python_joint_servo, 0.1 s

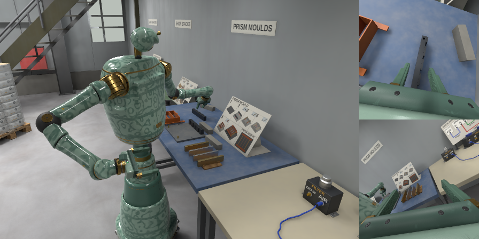R joints -54 65 19 107 -19 58 -121, 313 -349 240, 60 80 -7, 72 -58 -39, 110. L joints -12 40 42 76 48 -123 -40, 115 731 99, -44 34 -83, 62 79 -1, 48. Torso joints 474. Base. Camera 821 -1094 807, -41 83 -39, 90 44 0
right.servo_j([-0.942, 1.138, 0.338, 1.875, -0.330, 1.005, -2.119])
right.gripper.move(0.110)
left.servo_j([-0.206, 0.697, 0.737, 1.329, 0.835, -2.140, -0.703])
left.gripper.move(0.048)
torso.move(0.474)
base.move(0.000, 0.000, 0.000)

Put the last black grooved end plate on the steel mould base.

right.servo_j([-0.939, 1.139, 0.335, 1.868, -0.330, 1.012, -2.121])
left.servo_j([-0.207, 0.692, 0.740, 1.340, 0.836, -2.149, -0.698])
base.move(-0.002, 0.013, 0.002)
